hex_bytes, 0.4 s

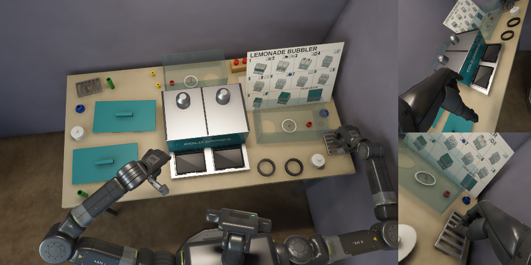R 625 1292 476, -2 100 9, -13 -9 99, 0, tips 15 41 124, 21 51 125, 4 53 124, -12 51 122, -27 53 109. L -132 1102 286, -2 100 -4, -52 -5 -85, 65, tips 15 8 124, 15 -101 125, 7 -43 74, -10 -40 66, -22 -39 59. Base. Camera 1343, 1 93 36, 100 -1 0

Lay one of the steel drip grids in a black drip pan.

800800800800800800FFF7FE7F18088008018048007EE8078008008008008008004ECA635D97D37E5A50512800800800800800800800800800800800800800800800800800800
